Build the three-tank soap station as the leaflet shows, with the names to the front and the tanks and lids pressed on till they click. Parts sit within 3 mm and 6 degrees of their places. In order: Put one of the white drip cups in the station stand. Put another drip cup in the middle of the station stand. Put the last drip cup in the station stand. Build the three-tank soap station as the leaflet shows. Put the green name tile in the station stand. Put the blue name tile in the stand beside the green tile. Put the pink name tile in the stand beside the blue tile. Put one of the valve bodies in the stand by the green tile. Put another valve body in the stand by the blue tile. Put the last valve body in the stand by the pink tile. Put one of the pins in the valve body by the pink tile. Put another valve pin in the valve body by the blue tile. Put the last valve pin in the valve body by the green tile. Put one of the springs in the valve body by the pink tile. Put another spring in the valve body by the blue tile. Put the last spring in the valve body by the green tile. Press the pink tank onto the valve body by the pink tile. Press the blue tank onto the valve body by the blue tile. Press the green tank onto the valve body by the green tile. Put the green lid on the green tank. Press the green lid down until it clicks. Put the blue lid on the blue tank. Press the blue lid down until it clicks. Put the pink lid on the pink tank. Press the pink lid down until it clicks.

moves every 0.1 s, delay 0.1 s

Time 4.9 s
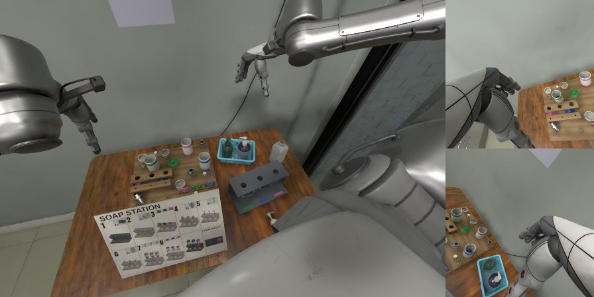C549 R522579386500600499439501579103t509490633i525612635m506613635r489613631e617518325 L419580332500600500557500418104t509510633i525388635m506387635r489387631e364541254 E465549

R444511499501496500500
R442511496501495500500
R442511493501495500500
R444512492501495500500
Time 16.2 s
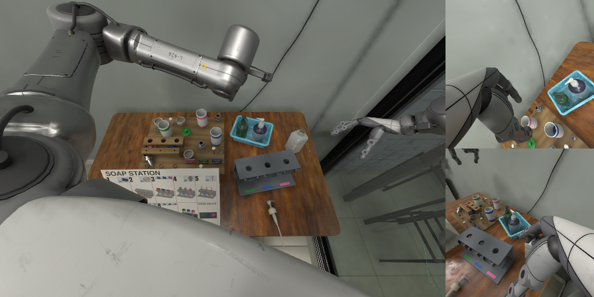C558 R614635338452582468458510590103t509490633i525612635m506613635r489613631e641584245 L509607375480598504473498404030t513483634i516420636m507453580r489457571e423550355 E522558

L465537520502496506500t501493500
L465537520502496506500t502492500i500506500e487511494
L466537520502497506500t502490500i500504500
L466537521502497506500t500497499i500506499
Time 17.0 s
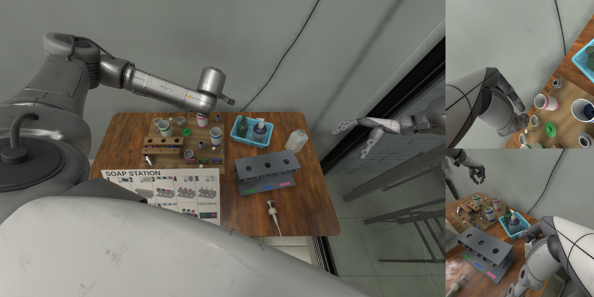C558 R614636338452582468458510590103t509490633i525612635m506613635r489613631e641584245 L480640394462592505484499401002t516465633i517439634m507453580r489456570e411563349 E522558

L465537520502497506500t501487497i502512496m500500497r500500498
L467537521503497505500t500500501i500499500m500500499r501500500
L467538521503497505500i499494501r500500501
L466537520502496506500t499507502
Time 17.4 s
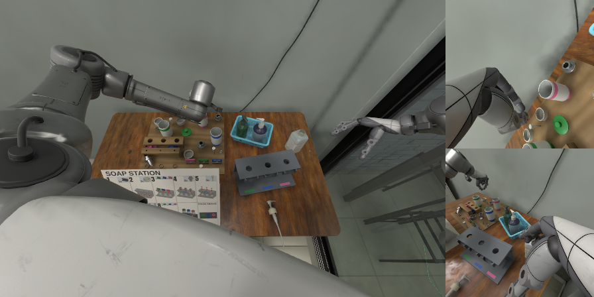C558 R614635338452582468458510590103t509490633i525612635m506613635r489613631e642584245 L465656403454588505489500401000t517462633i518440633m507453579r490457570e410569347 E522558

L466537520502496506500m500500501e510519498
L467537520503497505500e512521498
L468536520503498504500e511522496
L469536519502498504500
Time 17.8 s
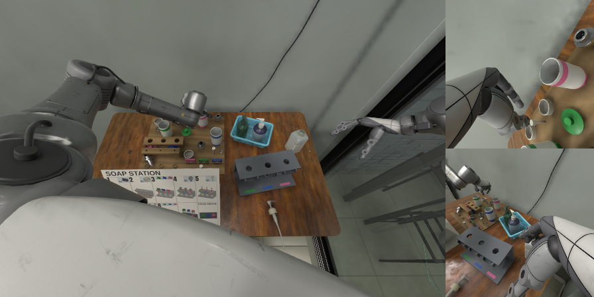C558 R614635338452582468458510590103t509490633i525612635m506613635r489613631e642584245 L450672412446584505494502400007t516466634i517433635m507452580r489456572e413577346 E522558

L472534517502498504500
L480528512502498504500
L488522507502498504500
L495512503502498503500
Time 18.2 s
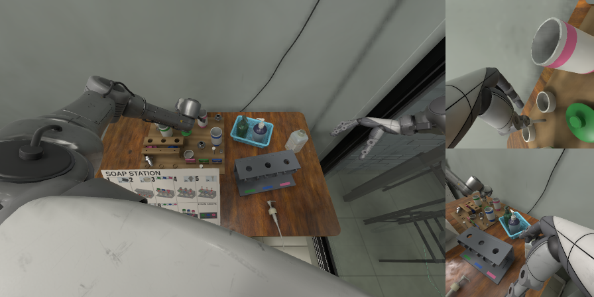C558 R614636338452582468458510590103t509490633i525612635m506613635r489613631e642584245 L439686419440580504497503400007t516466634i517433635m507452580r489456572e418587343 E522558

hold
hold
hold
hold
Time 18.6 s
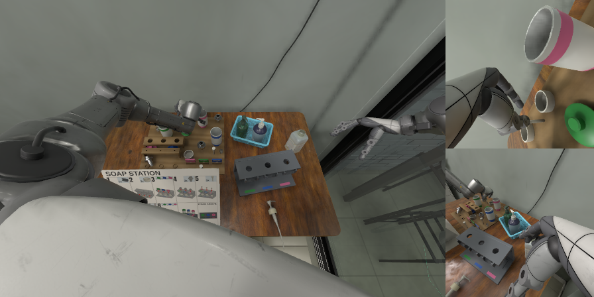C558 R614636338452582468458510590103t509490633i525612635m506613635r489613631e641584245 L439688420438579504499504400007t516466634i517433635m507452580r489456572e421591343 E522558

hold
L501499500
hold
L501499499
hold
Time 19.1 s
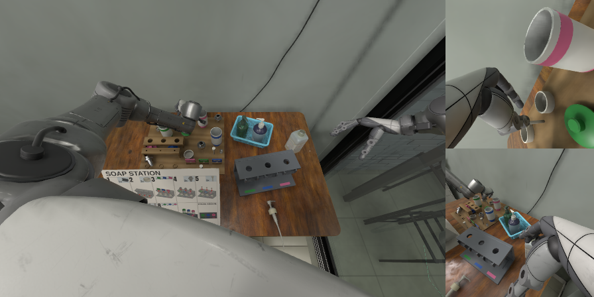C558 R614636338452582468458510590103t509490633i525612635m506613635r489613631e641584245 L439688420438579504498504400007t516466634i517433635m507452580r489456572e422591343 E522558

hold
hold
L499511499
L499523499500501500500
L500528498e522522493
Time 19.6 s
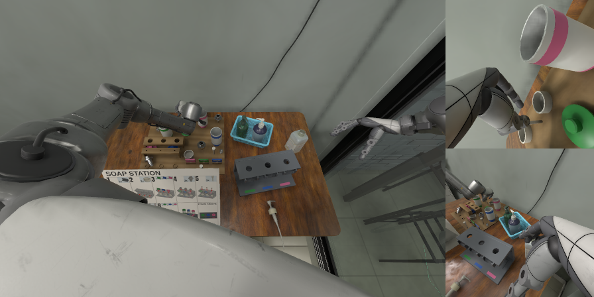C558 R614636338452582468458510590103t509490633i525612635m506613635r489613631e642584245 L439691420439579504498504400007t516466634i517433635m507452580r489456572e423592342 E522558

L500526498e523521493
L500519499
L500513499
L499506499
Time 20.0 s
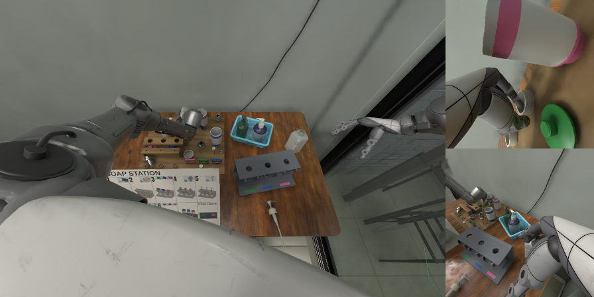C558 R614635338452582468458510590103t509490633i525612635m506613635r489613631e641584245 L439701420438579504498504400007t516466634i517433635m507452580r489456572e430600339 E522558

hold
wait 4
L499499498
hold
hold
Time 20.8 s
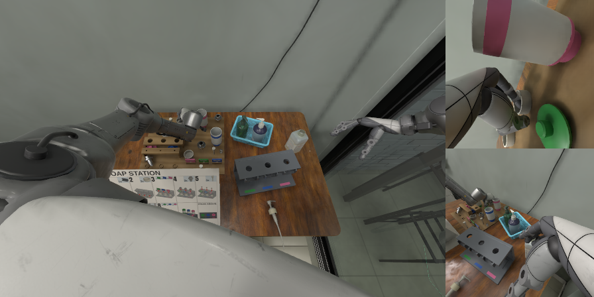C558 R614635338452582468458510590103t509490633i525612635m506613635r489613631e641584245 L439703420439579505498504400007t516466634i517433635m507452580r489456572e431602338 E522558

hold
Le506499502
Le509493507
L500498499e512489510
Le513488510
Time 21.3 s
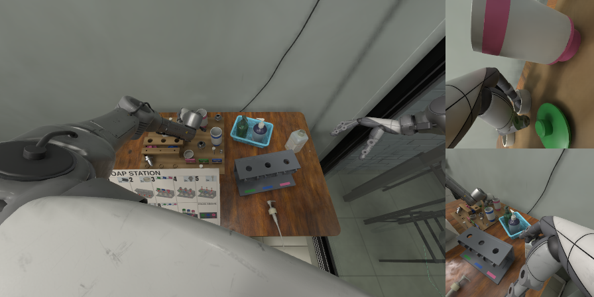C558 R614635338452582468458510590103t509490633i525612635m506613635r489613631e642584245 L439703420438579505498504400007t516466634i517433635m507452580r489456572e432600340 E522558

Le515489509
Le516490509
Le516490508
hold
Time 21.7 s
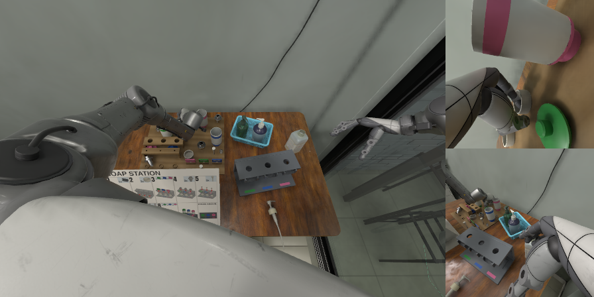C558 R614636338452582468458510590103t509490633i525612635m506613635r489613631e641584245 L439703420439579505497504400007t516466634i517433635m507452580r489456572e437595344 E522558

hold
hold
Lt501498500
Lt501494500i500503500
hold
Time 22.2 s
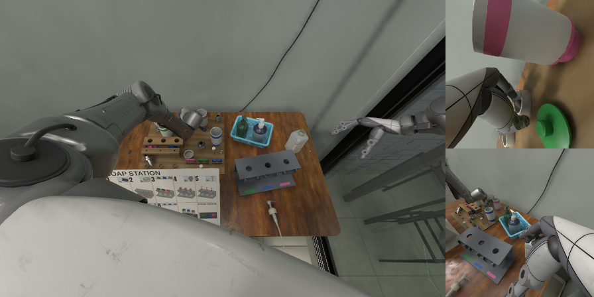C558 R614635338452582468458510590103t509490633i525612635m506613635r489613631e642584245 L439703420439579505498504400007t516466634i517433635m507452580r489456572e438592345 E522558

Lt501495500i500504500
Lt501495500i501504500
Lt501496500
Lt501496500i501504500
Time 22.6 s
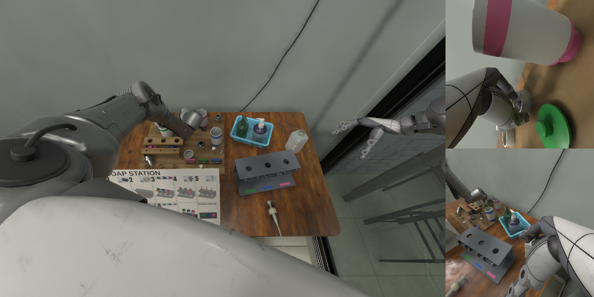C558 R614636338452582468458510590103t509490633i525612635m506613635r489613631e641584245 L439703420439579505498504400000t517460634i517437635m507453580r489456572e438592345 E522558

Lt501496500i500504500
hold
Lt500495498i500505498r500500499
Lt502480491i503519491m500500497r500500497
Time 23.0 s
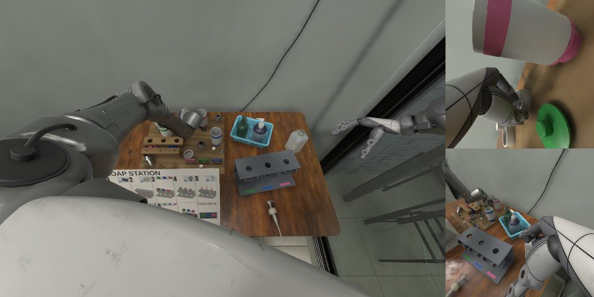C558 R614636338452582468458510590103t509490633i525612635m506613635r489613631e641584245 L439703420439579505498504400000t517456635i517440636m507453580r489456572e438592345 E522558

Lt504467482i506531482
L499498499t505463479i508535479m500500496r500500497
L499488499t504464480m500500497r500500497
L499476498t504465480m500500497r500500497e486482508
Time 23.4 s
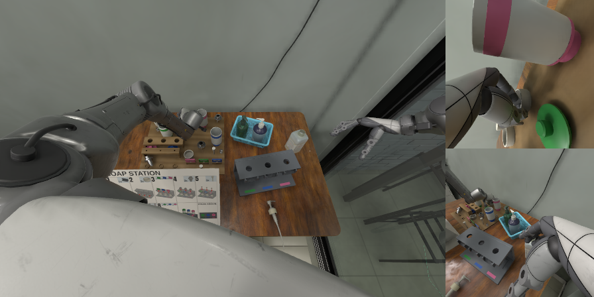C558 R614636338452582468458510590103t509490633i525612635m506613635r489613631e641584245 L439703420439579505498504400000t518454633i518442634m507452577r489456569e438592345 E522558

L499462499500501500500t504465480m500500497r500500497e479469512
L499452498500502500500t504465480m500500497r500499497e476459513
L502447495500502500500t504465480m500500497r500499497e480453513
L507448488499502500500t504465480m500500497r500499497
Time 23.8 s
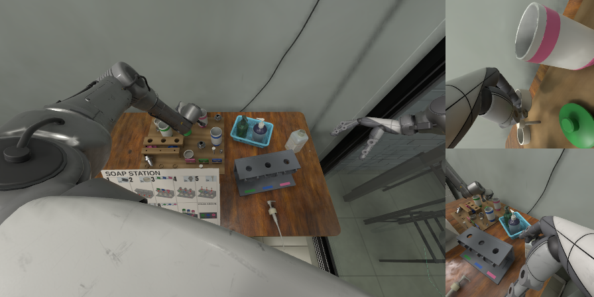C558 R614635338452582468458510590103t509490633i525612635m506613635r489613631e642584245 L439688419439579506496505400000t518453633i518442634m507452574r489456565e429579350 E522558

L516455478499503500500t504465480m500500497r500499497
L524465469499503500500t504465480m500500497
L529478462499502501500t504465480m500500497r500499498e504486504
L532489458499502501500t504465480m500499498r500499499e511496504
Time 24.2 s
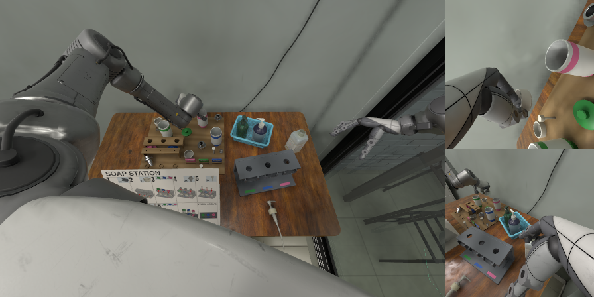C558 R614635338452582468458510590103t509490633i525612635m506613635r489613631e642584245 L445670411440579509491505401000t518453633i518442634m507452570r489455561e422562353 E522558

L534497456500502501500t504465480e517503504
L534500456500502501500t504465480e520507504
L535500455499502501500t504465480e521511503
L534500455499502501500t504465480e524511503
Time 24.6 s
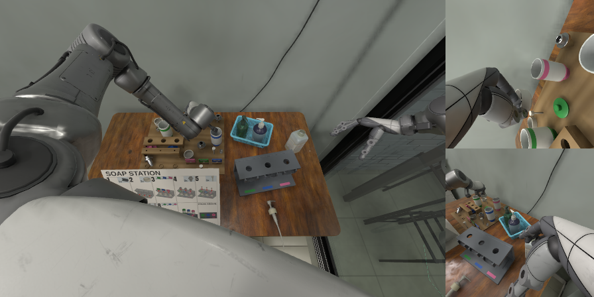C558 R614636338452582468458510590103t509490633i525612635m506613635r489613631e641584245 L459667394440579512487505401000t518453633i518442634m507451568r489454560e426562354 E522558

L534500455t504465480e526513502
L535500455500502500500t504465480e528515501
L535500455499502500500t503465480e529516500
L534500456499502501500t503465480e532517499
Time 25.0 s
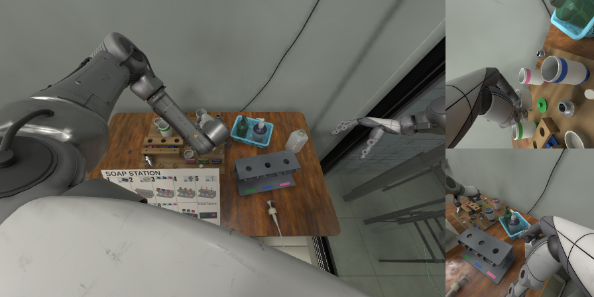C558 R614636338452582468458510590103t509490633i525612635m506613635r489613631e641584245 L474667376440579513484505401000t518453633i518442634m507451568r489454560e436567355 E522558

L534500456500502501500t503465480e538515498
L533500456500502500500t503465480e539515496
L534500456500503500500t503465480e538516494
L533500457t503465480e537520491
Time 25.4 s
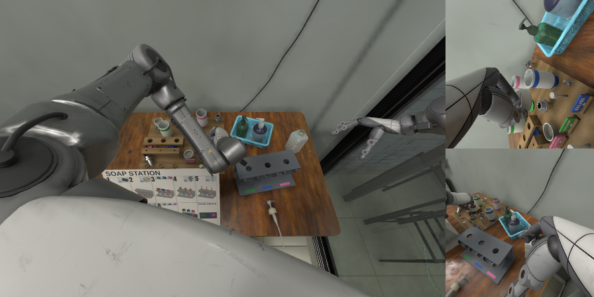C558 R614636338452582468458510590103t509490633i525612635m506613635r489613631e641584245 L489667357441579515481505402000t518453633i518442634m507451568r489454560e450574354 E522558

L533499457499502501500t503465480e542515490
L534499457499502500500t503465480e554503489
L534499457500503500500t503465480e565491487
L534499457t503465480e567489482
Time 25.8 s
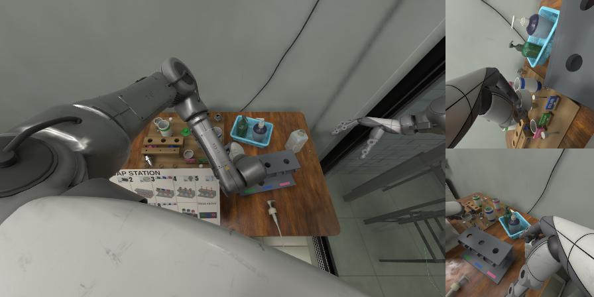C558 R614635338452582468458510590103t509490633i525612635m506613635r489613631e641584245 L503667339441579517478504403000t518453633i518442634m507451568r489454560e469579350 E522558

L534499457500502500500t503465480e556497478
L533500457499502500500t503465480e549502475
L532502457499502500500t503465480e547503471
L531506459500502500500t503465480e544505468
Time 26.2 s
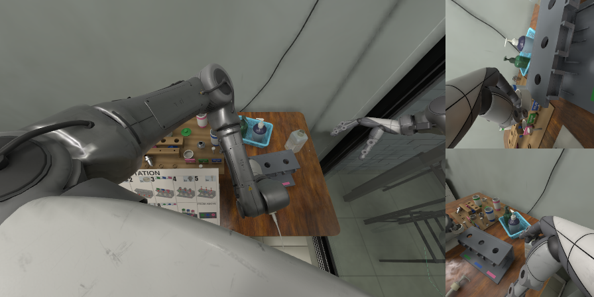C558 R613636339452582468458510590103t509490633i525612635m506613635r489613631e641584246 L518667321441579520474505404000t518453633i518442634m507451568r489454560e493578341 E522558

L528515463500503500500t503465480e526523469
L524526469499503500500t503465480e505544471
L515535480499503499500t503465480e489552475
L505541491500503499500t503465480e481550477
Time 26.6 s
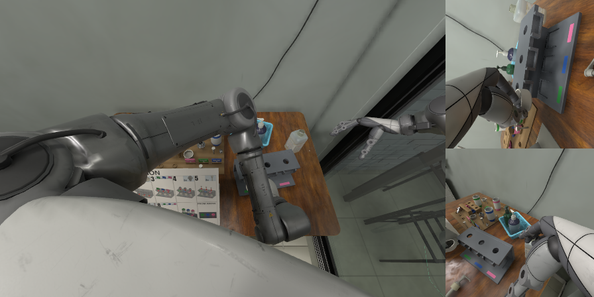C558 R613636339452582468458510590103t509490633i525612635m506613635r489613631e640584246 L530674306441578521470504405000t518453633i518442634m507451568r489454560e504587328 E522558

L498542503t503465480e476542483
L495538512t503465481e475534488
L494531517t503465481e476526493
L495524516t503465480e480519496
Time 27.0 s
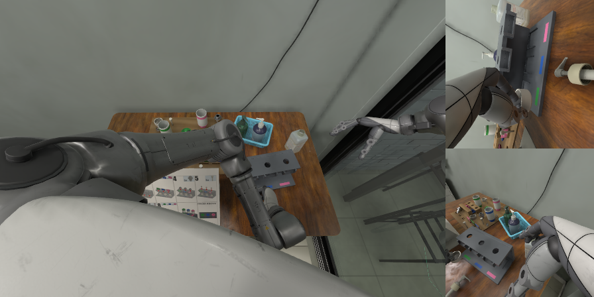C558 R613636339452582468458510590103t509490633i525612635m506613635r489613631e641584246 L532691306442578523468504405000t518453633i518442634m507451568r489454560e497606320 E522558

L496513511t503465480e487510498
Lt503465480
L497500501t503465480
L498500499500501499500t502465481
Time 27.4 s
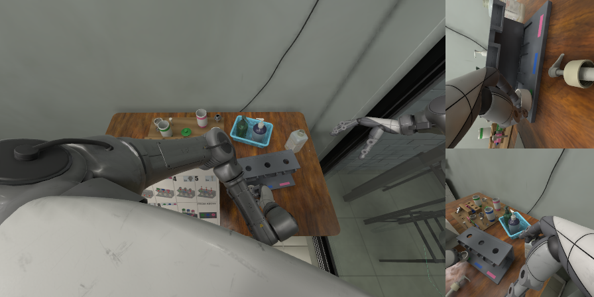C558 R613636339452582468458510590103t509490633i525612635m506613635r489613631e641584246 L531697310442578523468504405000t518453633i518442634m507451568r489454560e491611318 E522558

L498500500t502465481
Lt502465481
Lt502465481i507535479
Lt502465481
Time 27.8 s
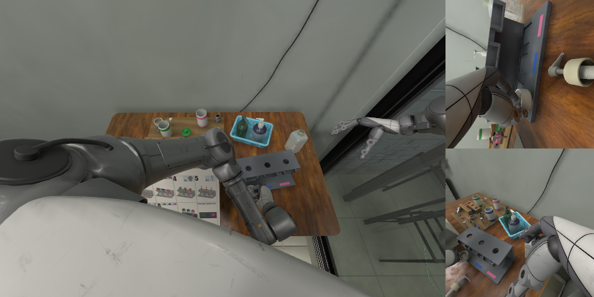C558 R613636339452582468458510590103t509490633i525612635m506613635r489613631e641584246 L531698310443579523467504406000t518453633i518442634m507451568r489454560e491611319 E522558

R497499499 Lt502465480
Lt502465480
Lt502465480
Lt502465480
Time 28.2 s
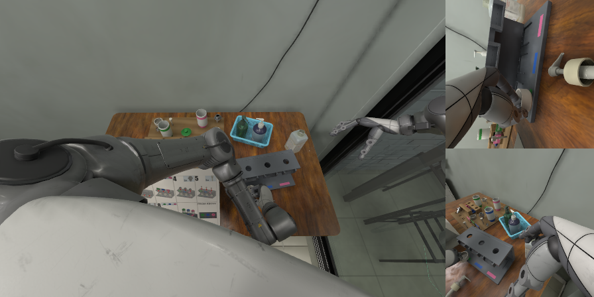C558 R613636339452582468458510590103t509490633i525612635m506613635r489613631e641584246 L531698310443579523467504406000t518453633i518442635m507451568r489454560e491611319 E522558

Lt502465480
L498501502t502466480
L497503506t502466480
L496505507t502466481
L497506505t502466481i507535478
L498505502t502466481
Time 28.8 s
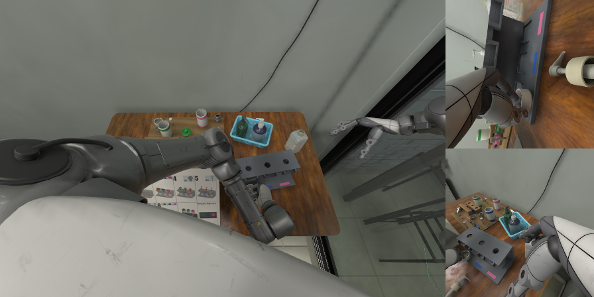C558 R613636339452582468458510590103t509490633i525612635m506613635r489613631e641584246 L530699312443579523467504406000t518453633i518442635m507451568r489454560e490611319 E522558

R499498499 Lt502466481
Lt502466481
Lt502466481
L499499500t502466481
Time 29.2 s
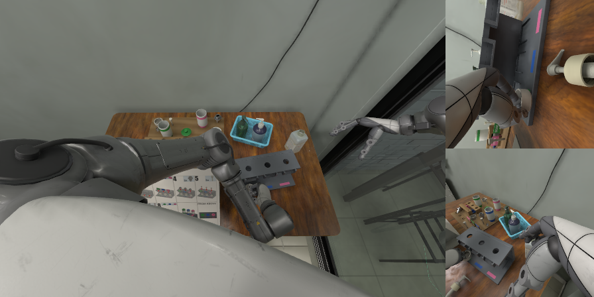C558 R613636339452582468458510590103t509490633i525612635m506613635r489613631e641584246 L530701313443579523467504406000t518453633i518442635m507451568r489454560e490612319 E522558

Lt502466481e508495501
Lt502466481e518485504
Lt502466481e528476505
Lt502466481e531473503
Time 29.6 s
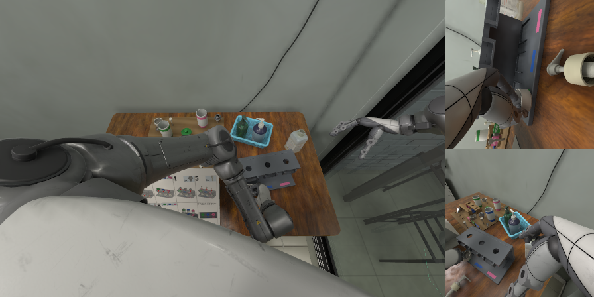C558 R613636339452582468458510590103t509490633i525612635m506613635r489613631e641584246 L530701313443579523467504406000t518453633i518442634m507451568r489454560e493609319 E522558

Lt502466481e529475500
Lt502466481
Lt502466481
Lt502466481
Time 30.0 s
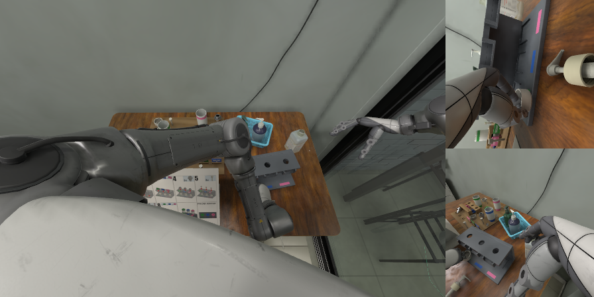C558 R613636339452582468458510590103t509490633i525612635m506613635r489613631e641584246 L530700313443579523467504406000t518453633i518442634m507451568r489454560e502600320 E522558

L499499500500499500500t502466481
Lt502466481
Lt501477489i505524488
Lt500494498i501506498
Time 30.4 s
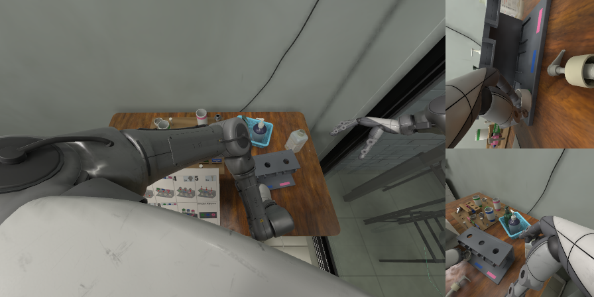C558 R613635339452582468458510590103t509490633i525612635m506613635r489613631e641584246 L530700313443579523468504405000t518453633i518442635m507451568r489454560e503600320 E522558

Lt500501500i500499500e497503500
hold
Li500499500
Lt500500499
